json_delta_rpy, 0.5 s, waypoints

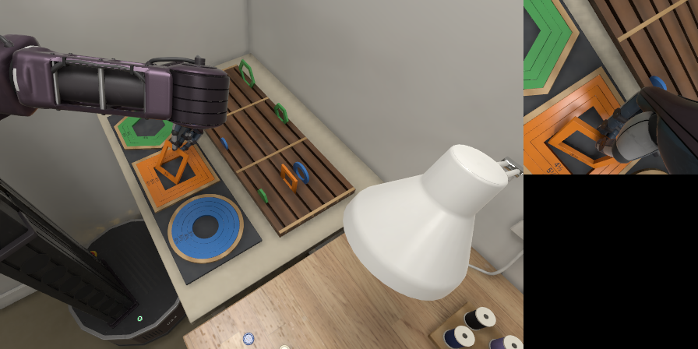R 316 -178 938, -67 -4 -75, 75 -7 -66, 2, tips 13 30 104, 21 44 106, 6 46 105, -8 35 47, -18 35 43. Base. Camera 78 -711 1567, 42 40 -82, 68 -73 -1

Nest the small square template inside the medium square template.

{"arm": {"position": {"x": -15.7, "y": -15.9, "z": -1.9}, "rotation": {"roll": 0.1, "pitch": 0.0, "yaw": -18.7}, "grip": 0.00, "thumb": {"thumb_x": 4.8, "thumb_y": 14.0, "thumb_z": -5.0}, "index": {"index_x": -1.7, "index_y": -4.1, "index_z": -1.8}, "middle": {"middle_x": -0.9, "middle_y": -5.0, "middle_z": -2.9}, "ring": {"ring_x": -0.9, "ring_y": 0.9, "ring_z": 0.0}, "little": {"little_x": 0.3, "little_y": 0.0, "little_z": -0.1}}}
